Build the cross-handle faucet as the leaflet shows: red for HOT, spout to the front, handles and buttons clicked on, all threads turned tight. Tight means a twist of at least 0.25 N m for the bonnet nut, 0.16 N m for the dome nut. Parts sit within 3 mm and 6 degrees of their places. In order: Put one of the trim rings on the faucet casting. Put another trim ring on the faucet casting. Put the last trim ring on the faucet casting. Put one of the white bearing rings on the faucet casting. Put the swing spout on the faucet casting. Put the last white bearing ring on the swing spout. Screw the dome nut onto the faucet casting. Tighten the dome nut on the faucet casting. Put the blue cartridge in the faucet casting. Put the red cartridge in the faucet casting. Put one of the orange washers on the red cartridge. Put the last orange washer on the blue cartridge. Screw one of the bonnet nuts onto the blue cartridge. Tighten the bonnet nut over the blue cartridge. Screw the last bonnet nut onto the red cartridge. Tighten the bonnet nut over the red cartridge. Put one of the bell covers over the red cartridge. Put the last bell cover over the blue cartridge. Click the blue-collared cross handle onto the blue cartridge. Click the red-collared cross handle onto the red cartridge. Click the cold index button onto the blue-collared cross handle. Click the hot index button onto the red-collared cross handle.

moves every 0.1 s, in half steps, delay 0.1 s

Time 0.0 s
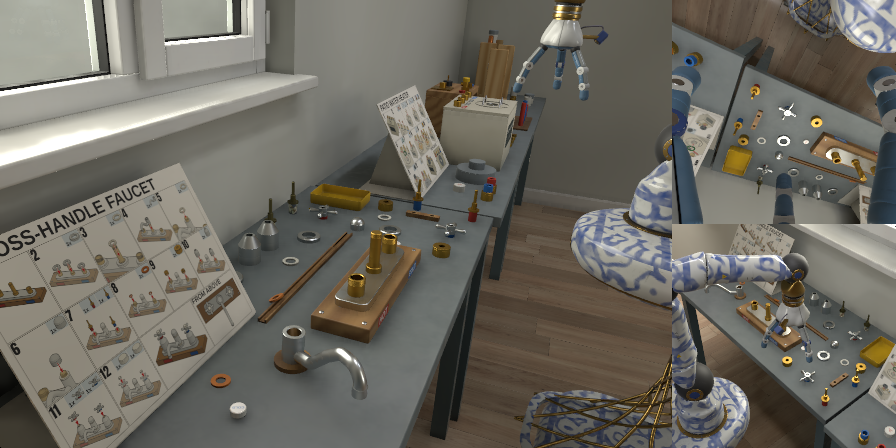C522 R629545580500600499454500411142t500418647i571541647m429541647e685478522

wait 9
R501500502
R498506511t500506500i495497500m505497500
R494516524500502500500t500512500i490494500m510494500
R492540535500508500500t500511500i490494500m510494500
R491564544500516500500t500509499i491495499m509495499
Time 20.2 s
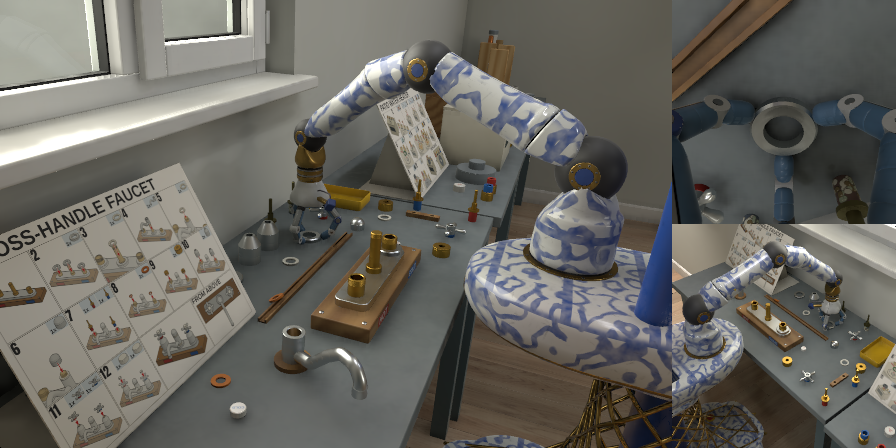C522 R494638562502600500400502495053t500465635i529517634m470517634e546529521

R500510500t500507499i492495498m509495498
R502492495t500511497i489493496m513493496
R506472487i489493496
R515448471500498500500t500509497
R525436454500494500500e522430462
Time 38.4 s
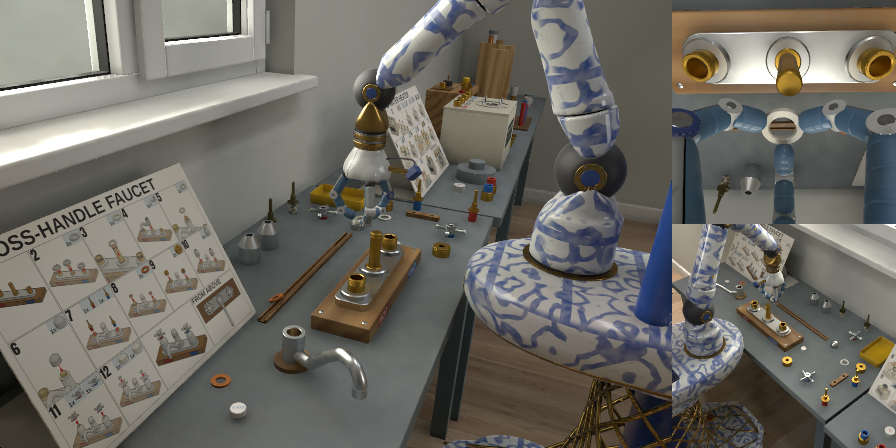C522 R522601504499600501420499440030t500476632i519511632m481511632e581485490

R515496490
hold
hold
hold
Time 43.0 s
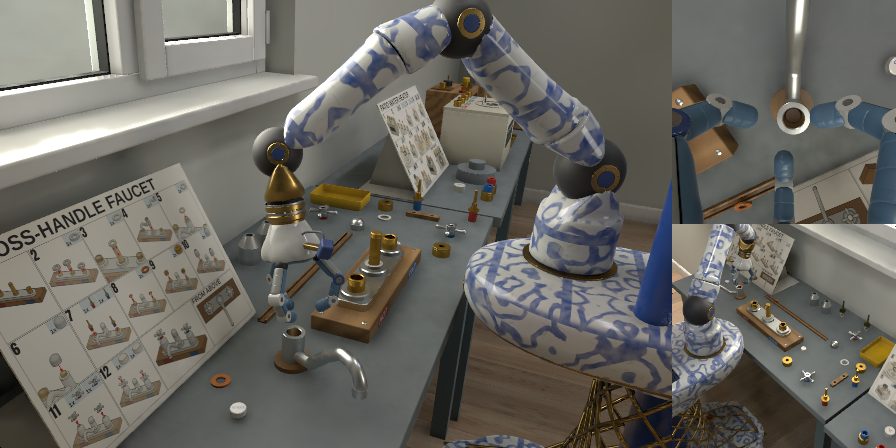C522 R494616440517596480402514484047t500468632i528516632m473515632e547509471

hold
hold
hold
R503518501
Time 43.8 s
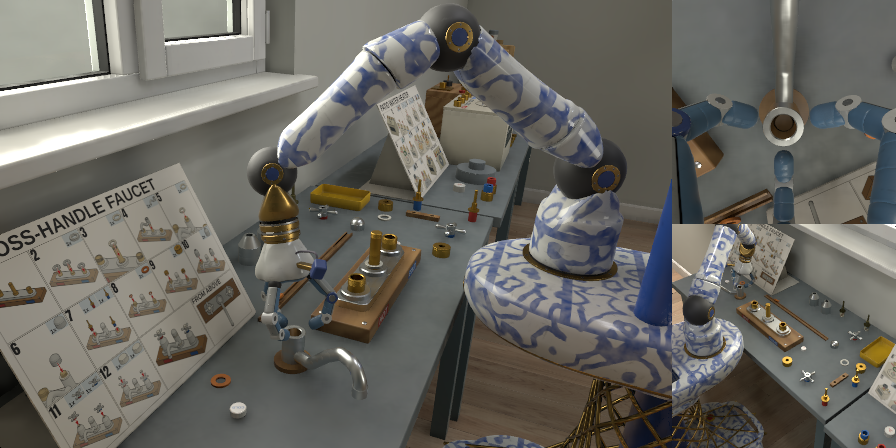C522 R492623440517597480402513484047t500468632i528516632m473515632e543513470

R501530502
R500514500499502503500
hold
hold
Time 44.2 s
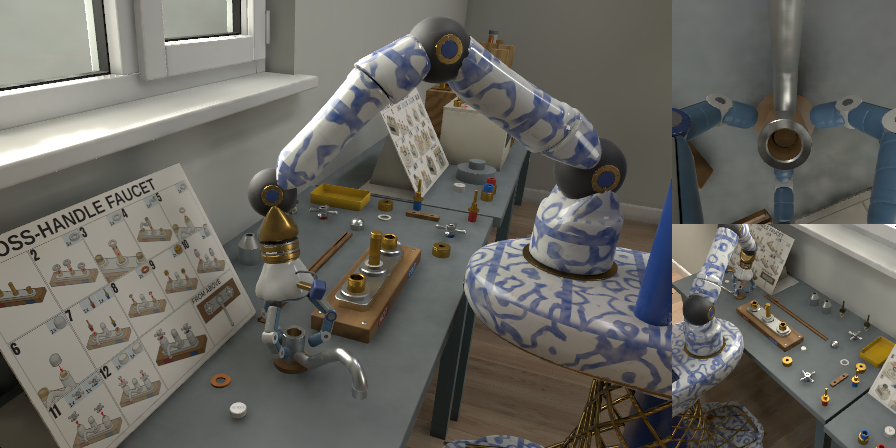C522 R492632440516597479402513485047t500468632i528516632m473515632e541517470

R500500500
Rt500502500i498499500m502499500
Rt500504500i496498500m504498500
hold
Rt500503500i496498500m504498500
Rt500506500i496498500m504498500
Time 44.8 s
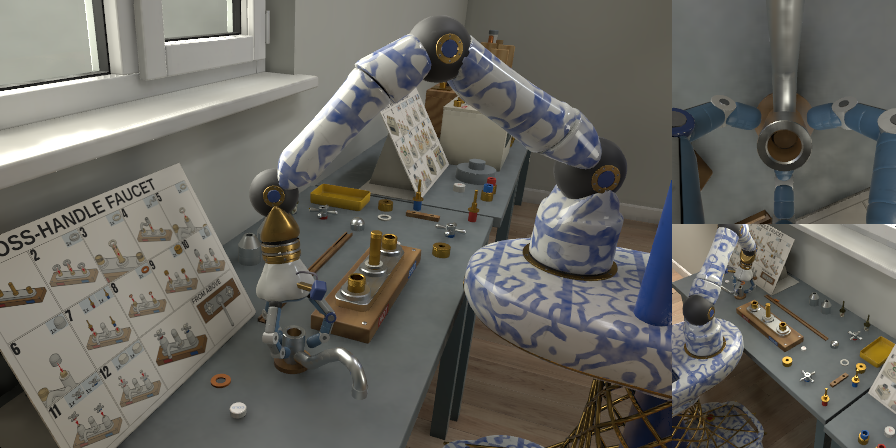C522 R492632440516597479402513485041t500471632i525514632m476514632e541517470

Rm504498500
Ri500500501m500500501
Rt500501499i496498498m504497498
Rt500507495i487493492m513492492
Rt500513491i480488485m520488485
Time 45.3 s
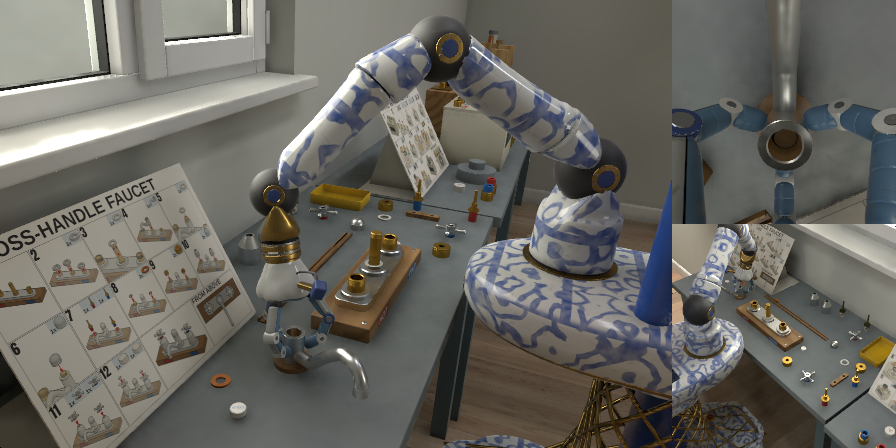C522 R492631440515597479402513485035t500476633i523513633m478513633e541517471

R502496499t500515491i479488485m522487484
R502480499
R502458499t500514492
R503432503i481488486m521488484
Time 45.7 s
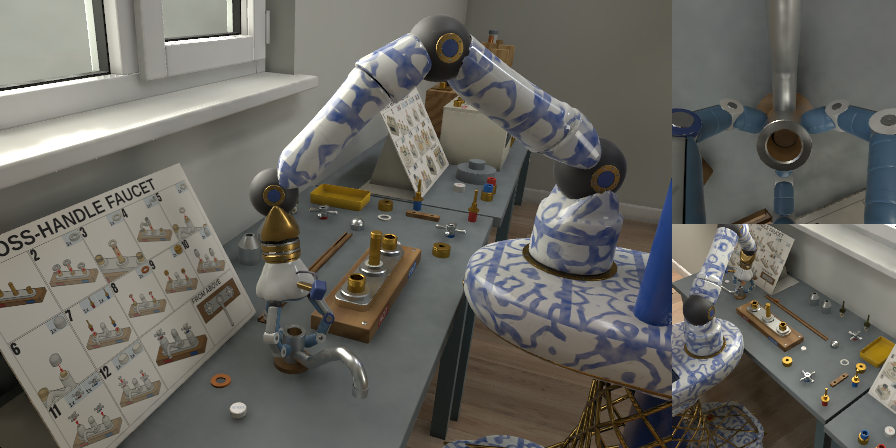C522 R492631440515597480402512485032t500477632i520512631m479512632e541516470

R509416512499498498500t500514491
R518412536499494498500
R529422560499488498500
R537436576499482498500
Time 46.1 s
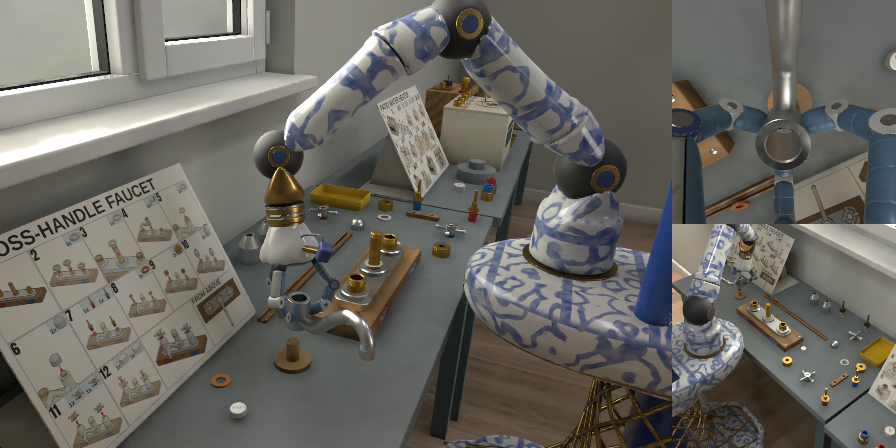C522 R493617442515597480402512484031t500476632i521512631m480512632e548507473

R544448582499474498500
R546458587501468497500
R546462592500466496500
R546466592499466496500
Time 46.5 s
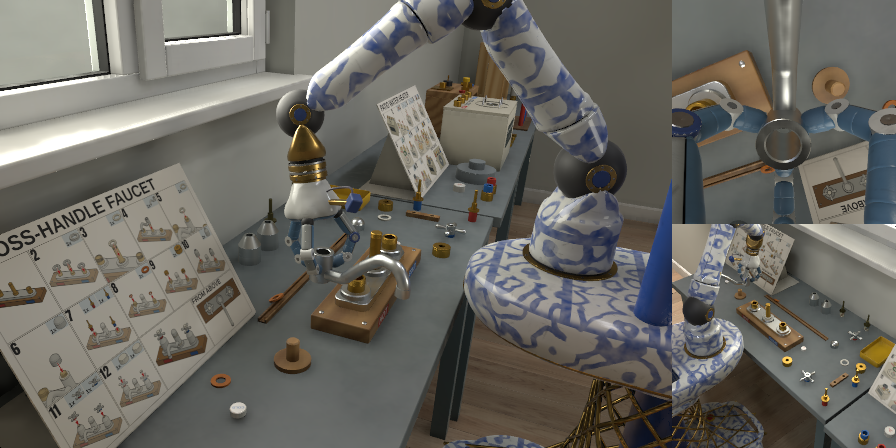C522 R503604460518597484406511467031t500476632i521512631m480512632e558497480

R546470592499466496500
R547474589500470494500
R546478587500474494500m519489487
R541484579500482496500t500515489m516491490
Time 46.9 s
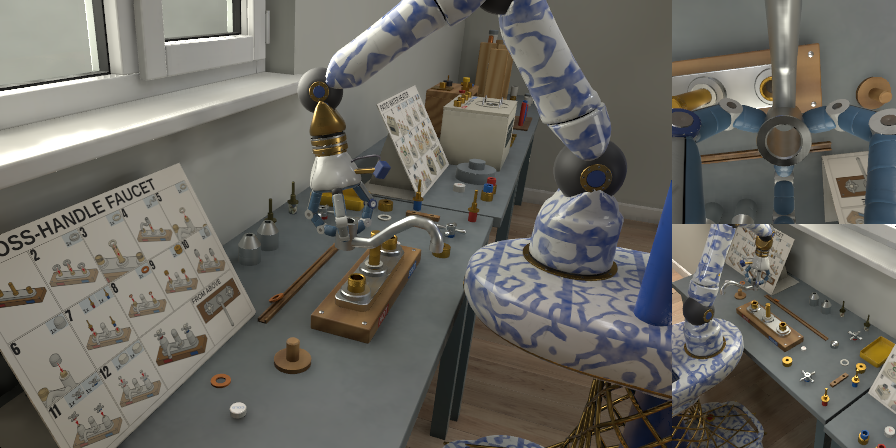C522 R513598479522597488417512446031t500476633i521513632m482510629e566492487

R534490566
R524498546499496496500
R517504532
R509504518t500516489i480487484m516491491
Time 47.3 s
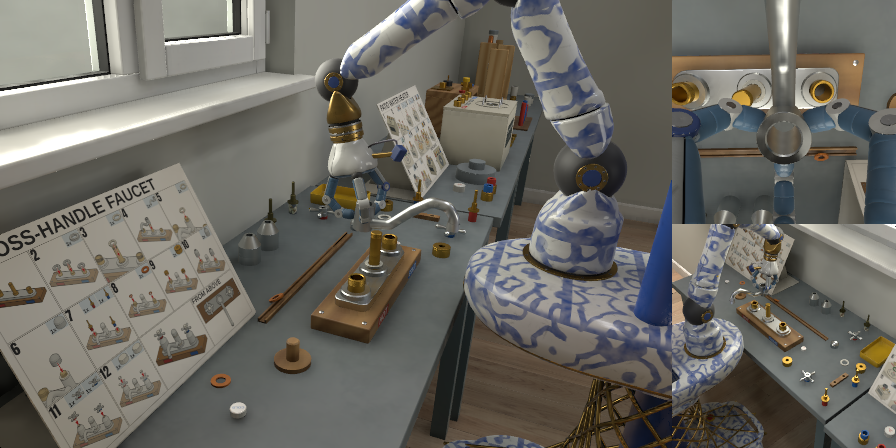C522 R520596492524596489422513439031t500476633i521512632m482510629e572489491

hold
R500498500501500497500
hold
Rm515491492
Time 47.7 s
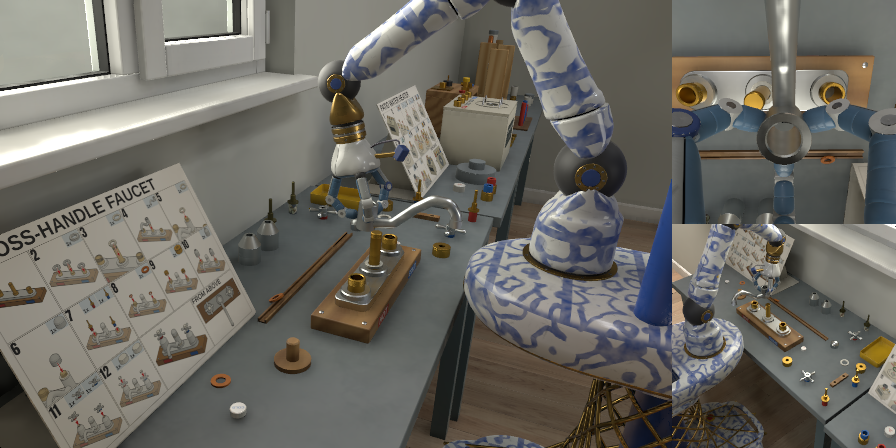C522 R521596495525596489422513438031t500476633i521512632m482510629e572489492

R503498503
R511502513498500494500
R520506524496502491500
R524512529496502491500i481486484
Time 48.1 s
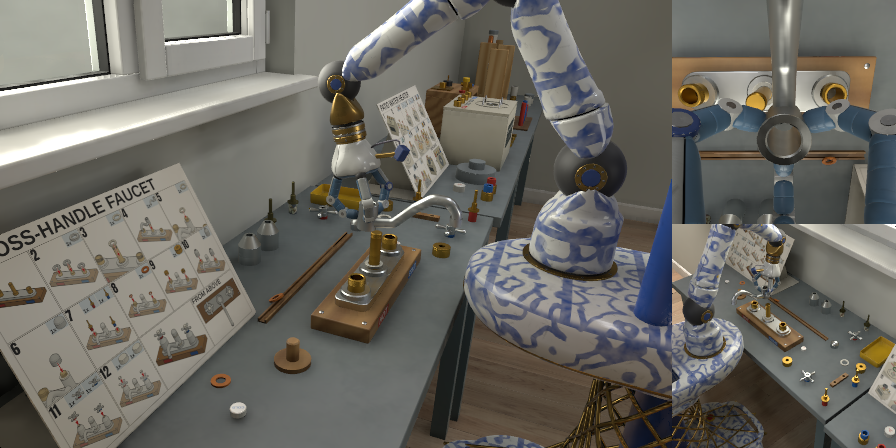C522 R522597496526596489423514438031t500476633i521513632m482510630e572489492

R524514525499500492500
R517514517500500494500
R507514508i481485483m515492492
R501516504
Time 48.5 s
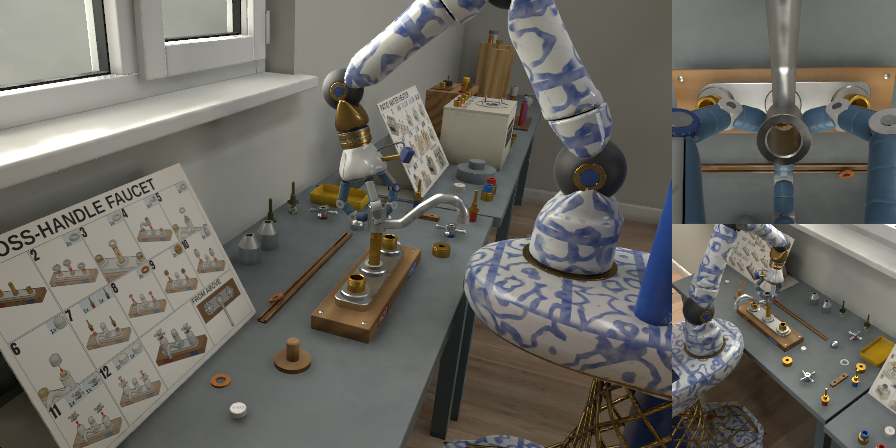C522 R527600501531594488423517439031t500476633i521512632m482510630e571490494

R500518500
R500530500
R500542500
R500550500
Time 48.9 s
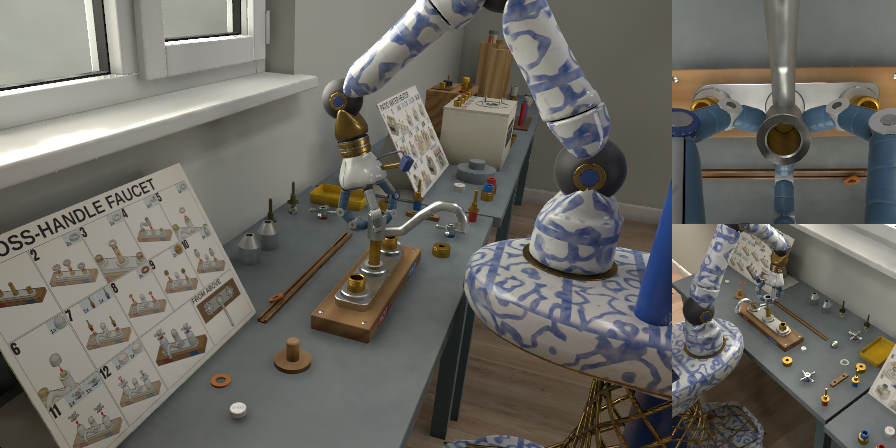C522 R527605501531594488423517439031t500476633i521512632m482511630e568492495

R500554500
R500544500
R500528500t500516488i480485482m514492493
R500512500
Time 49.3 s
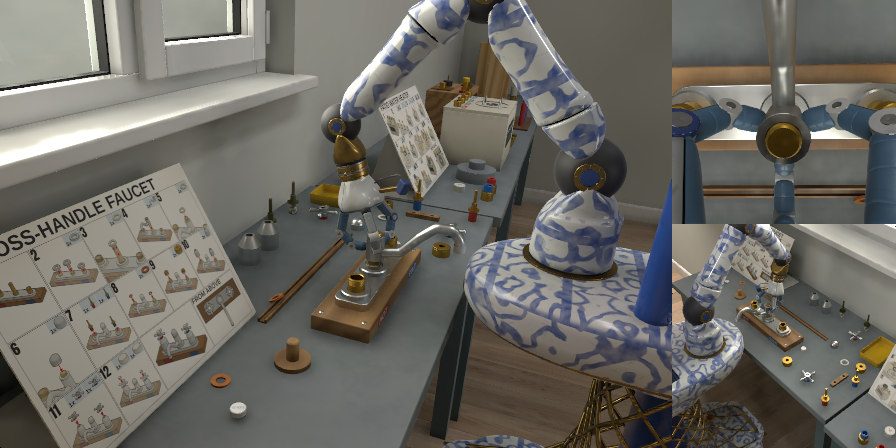C522 R527616501531594488423517439031t500475633i522512632m482511630e562497498

hold
hold
R502500499500498500500t500513492i484488488m510494496
Rt500505498i494495497m504498499
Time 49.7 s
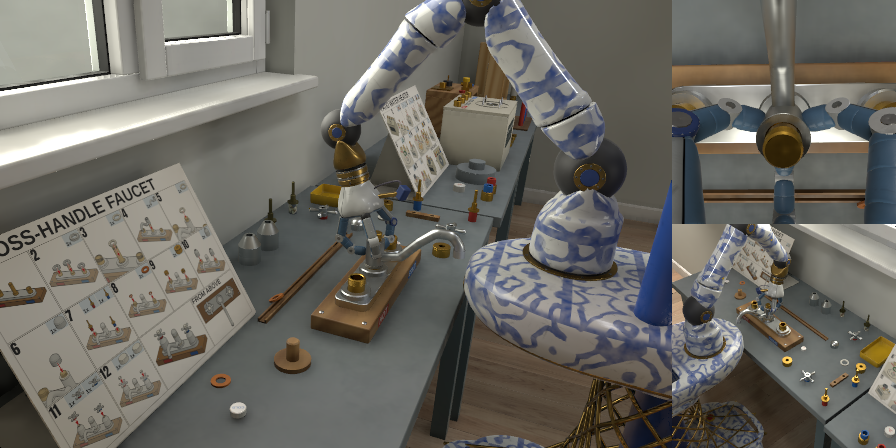C522 R527618501531594488423517439031t500475633i522512632m482510630e561497498

R500500500499498498500t500499500i500500501m500500501
R500496500t500499500i501500500m499501500
R500482500t500498499i501501499m498501500
R503462503500502500500t500498499i502501499m498501500
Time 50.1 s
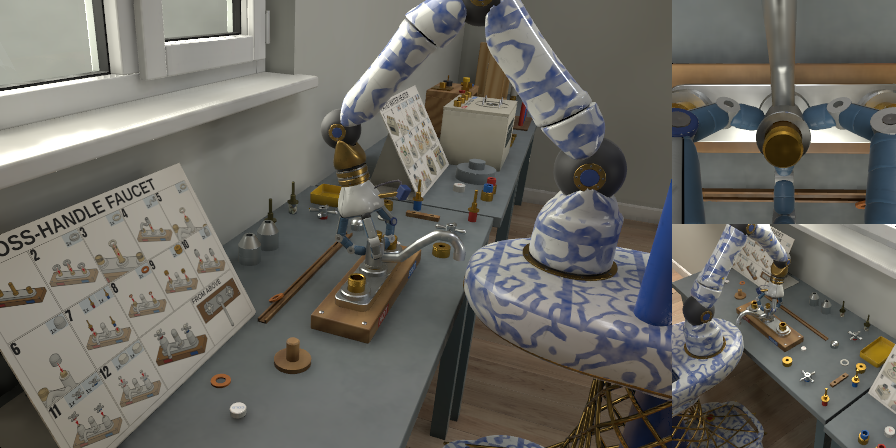C522 R527617501531594488424517438033t500474633i523512633m482511631e561497498

R505440513t500495499i504502499m494503500
R510432531500502500500t500496500i504503499m494503501
R515448561503504501500t500498500i502502500m495503502
R517472590503508501500i500501500
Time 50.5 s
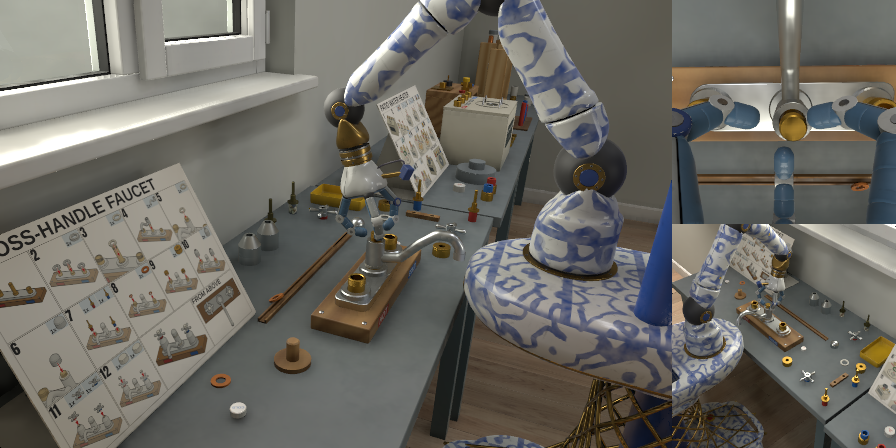C522 R528606504530595488423517439043t500469632i527515632m477513631e568492497

R518492604506512504500m498501501
R519506606508516505500
R518512604509520507500
R516516605510522509500
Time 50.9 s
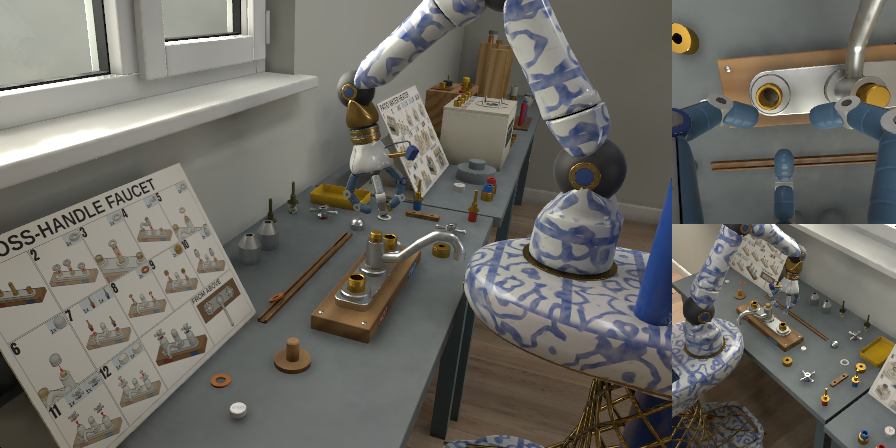C522 R532604524526596489417517446045t500469632i527516632m474515632e572492502

R516520603513524512500
R517522601513526512500
R518524602511526513500e498516533
R515526601511526513500e497520537
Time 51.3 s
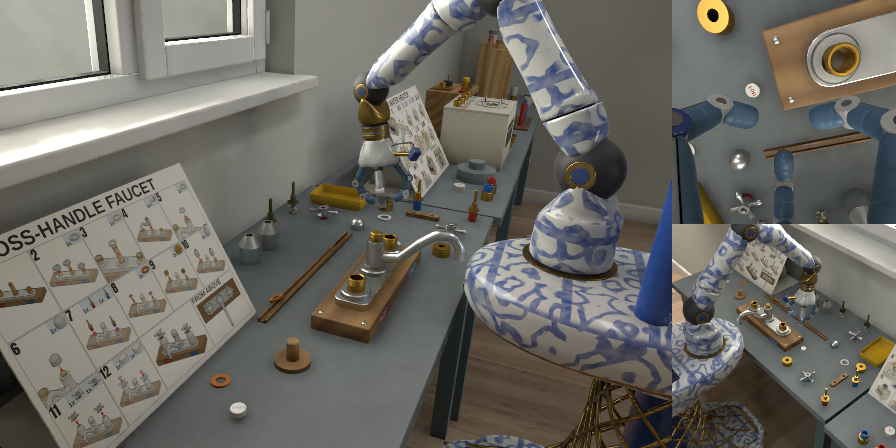C522 R535607543519598492409514460046t500469632i527516632m474515632e573494510

R514528599511526513500e499524543
R515530601509526514500
R515532601507522512500
R514534599506520511500
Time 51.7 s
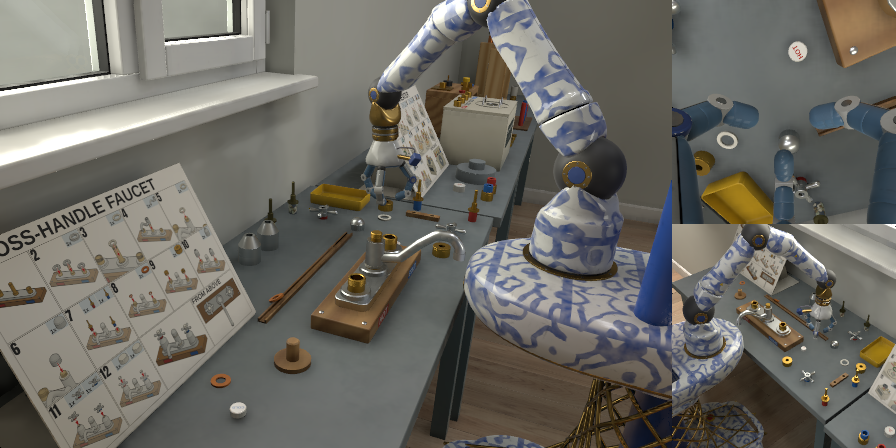C522 R538614568508600496402507482046t500469632i527516632m474515632e572500520

R513536596505516509500
R511538590505512507500
R508536578504508505500
R507532564
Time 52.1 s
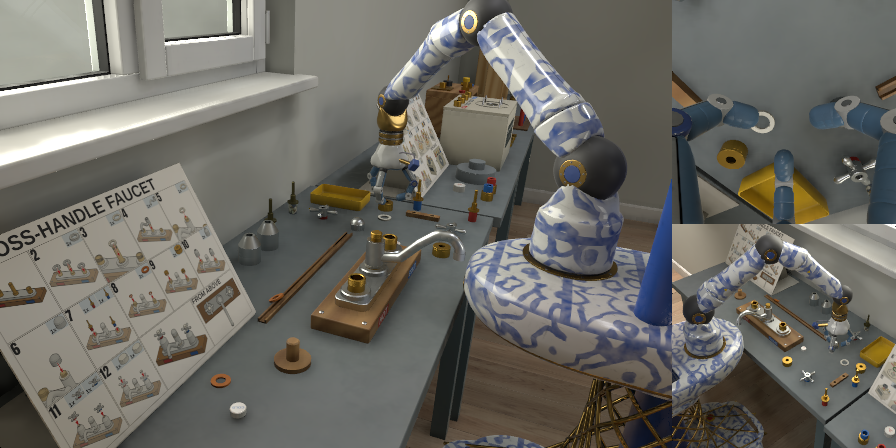C522 R541622588502600499400502494046t500469632i527516632m474515632e573510532

R504528545
R500522528
R499512513
hold
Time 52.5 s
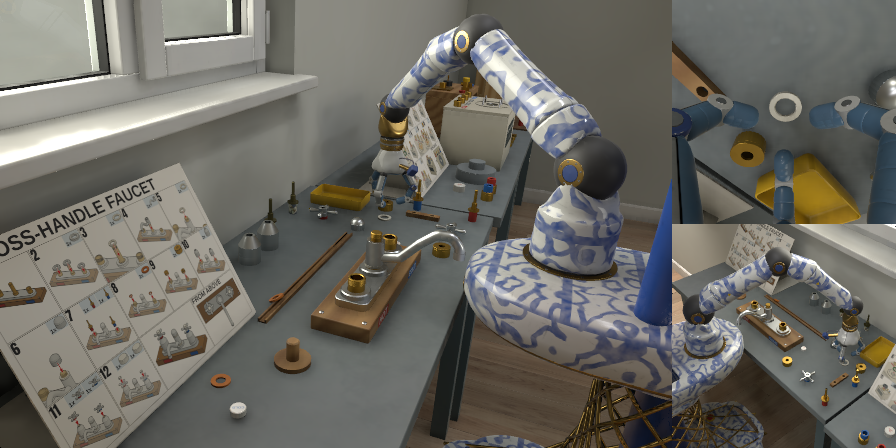C522 R543627598501600499400501496046t500469632i527516632m474515632e573518539

R500500500
hold
R499502498
R497512499501500502500
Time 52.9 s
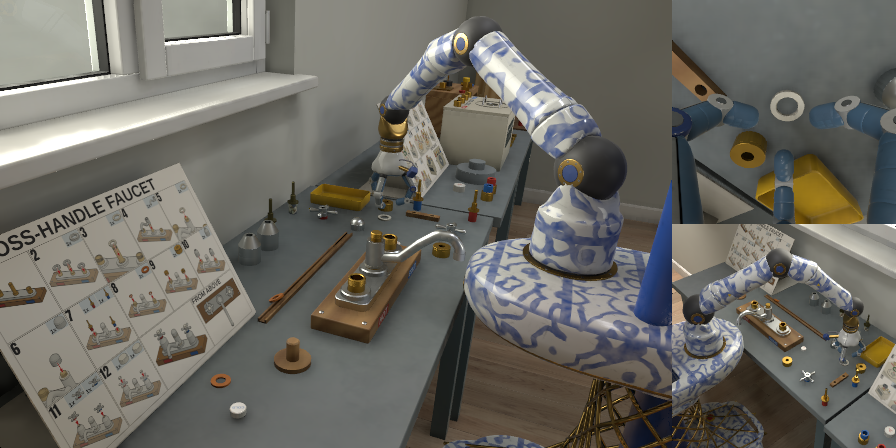C522 R543628599501600500400501496046t500469632i527516632m474515632e573519540

R497526499
R497536499
R497538499
R499532498
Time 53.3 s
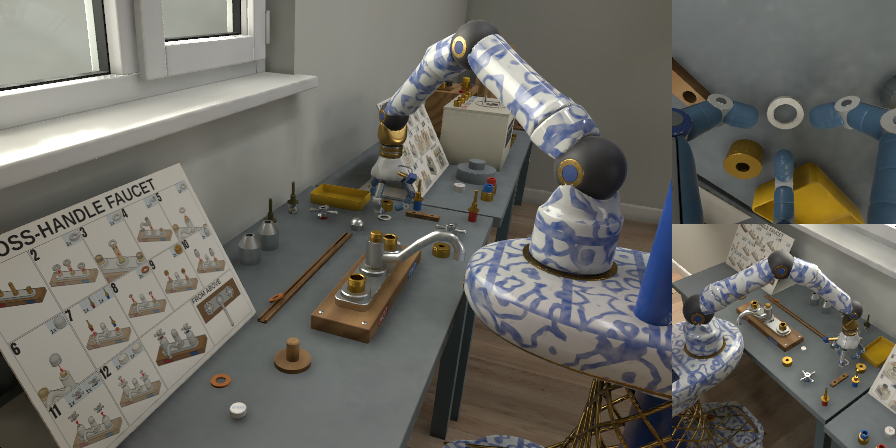C522 R542633599500600500400500496046t500469632i527516632m474515632e572521541

R499522498
R500510500
hold
hold
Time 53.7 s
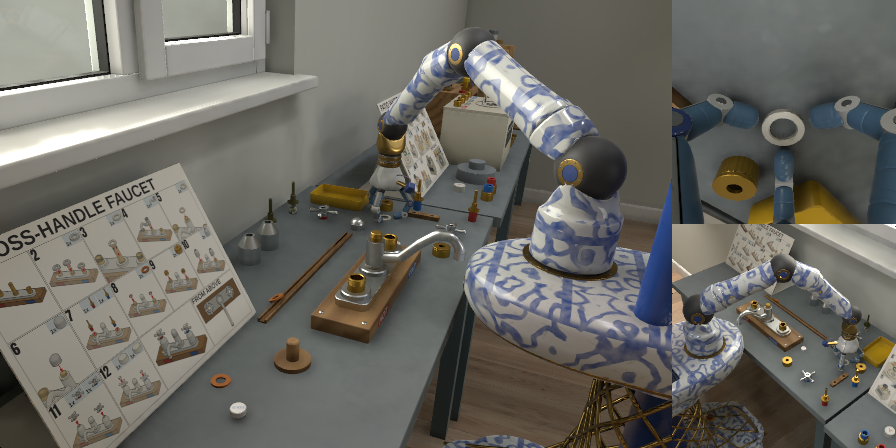C522 R542638599500600500400500496046t500469632i527516632m474515632e571524542

Rt500502500i498499500m502499500
Rt500504500i496497500m504498500
R500500500
Rt500505500i496497500m504498500
Rt500505500i496498500m504498500
